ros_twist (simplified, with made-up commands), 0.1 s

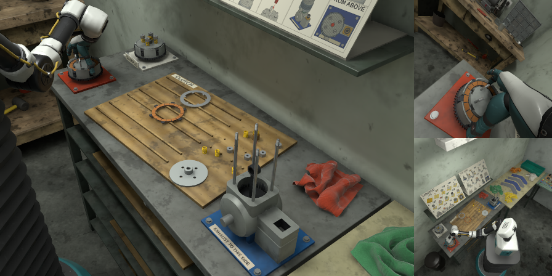R 582 -107 57, 2 4 -100, 59 80 5, 96, tips 15 -16 121, 25 130 110, 4 113 123, -16 134 108, -28 101 104. Base. Camera -629 -804 759, 77 16 -61, 20 -98 0

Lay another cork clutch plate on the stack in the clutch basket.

twist: {linear: {x: 0.000, y: 0.000, z: 0.000}, angular: {x: 0.00, y: 0.00, z: 0.00}}
gripper: {position: 0.096}
thumb: {thumb_x: 0.000, thumb_y: -0.022, thumb_z: -0.010}
index: {index_x: 0.000, index_y: 0.000, index_z: 0.000}
middle: {middle_x: 0.000, middle_y: 0.022, middle_z: -0.010}
ring: {ring_x: -0.001, ring_y: 0.015, ring_z: -0.018}
little: {little_x: 0.000, little_y: 0.018, little_z: -0.018}
cmd_vel: {linear: {x: 0.000, y: 0.000}, angular: {z: 0.00}}
